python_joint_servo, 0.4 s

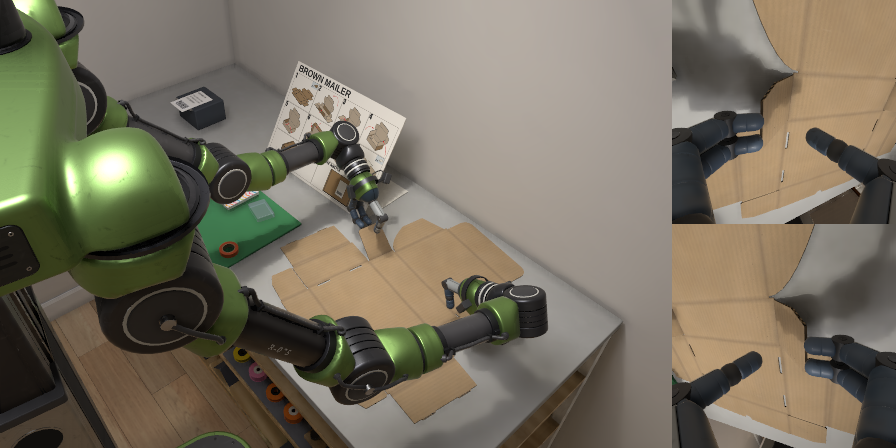R joints 8 33 54 61 -94 83, 655 -157 867, 1 36 -93, -2 -93 -36, 38, tips 0 -29 129, 12 26 129, -12 26 129. L joints 9 36 49 61 -96 80, 660 165 867, 0 -37 -93, -2 -93 37, 38, tips 0 29 129, 12 -26 129, -12 -26 129. Torso joints 661. Base. Camera 28 -652 1839, 40 62 -68, 84 -54 0
right.servo_j([0.145, 0.571, 0.942, 1.062, -1.646, 1.453])
right.gripper.move(0.038)
right.move_thumb(0.000, -0.029, 0.129)
right.move_index(0.012, 0.026, 0.129)
right.move_middle(-0.012, 0.026, 0.129)
left.servo_j([0.158, 0.625, 0.850, 1.058, -1.675, 1.398])
left.gripper.move(0.038)
left.move_thumb(0.000, 0.029, 0.129)
left.move_index(0.012, -0.026, 0.129)
left.move_middle(-0.012, -0.026, 0.129)
torso.move(0.661)
base.move(0.000, 0.000, 0.000)

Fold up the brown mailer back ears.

right.servo_j([0.051, 0.543, 1.043, 1.079, -1.602, 1.563])
right.gripper.move(0.036)
right.move_thumb(0.000, -0.029, 0.130)
right.move_index(0.012, 0.024, 0.129)
right.move_middle(-0.012, 0.024, 0.130)
left.servo_j([0.067, 0.586, 0.968, 1.084, -1.638, 1.513])
left.gripper.move(0.036)
left.move_index(0.012, -0.025, 0.130)
left.move_middle(-0.012, -0.025, 0.130)
